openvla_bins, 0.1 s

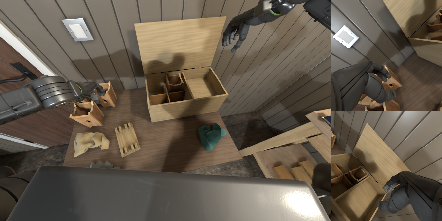R 230 -232 397, 0 54 84, -35 -79 50, 30, tips 13 18 104, 17 61 105, 4 61 105, -11 61 102, -23 63 92. L -291 -57 492, 0 44 90, 12 89 -44, 29, tips 12 -19 104, 20 -60 105, 5 -60 105, -8 -34 56, -18 -33 50. Base. Head 3 57. Camera 613, 0 -54 -84

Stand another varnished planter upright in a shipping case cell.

128 128 128 128 128 128 96 128 128 128 128 128 128 128 128 128 128 128 128 128 128 128 113 133 126 126 127 126 93 128 128 128 128 128 128 128 128 128 128 128 128 128 128 128 128 128 128 128 128
